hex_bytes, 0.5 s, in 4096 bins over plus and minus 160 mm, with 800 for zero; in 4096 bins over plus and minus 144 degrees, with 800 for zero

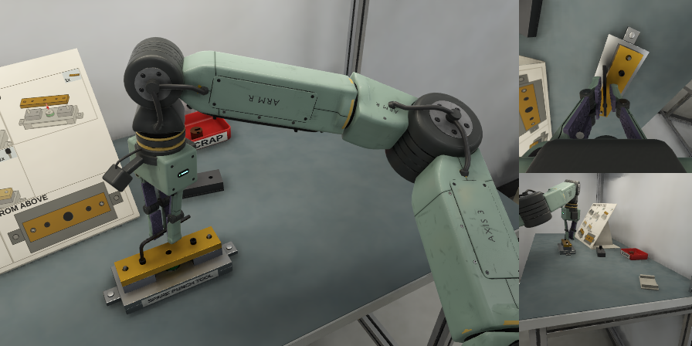R -148 505 484, -7 99 -9, 74 -1 -67, 14. Base. Camera 587, -2 64 77, 100 2 0

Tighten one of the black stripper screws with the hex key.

8008008007FD7FF7FFFFF800800800
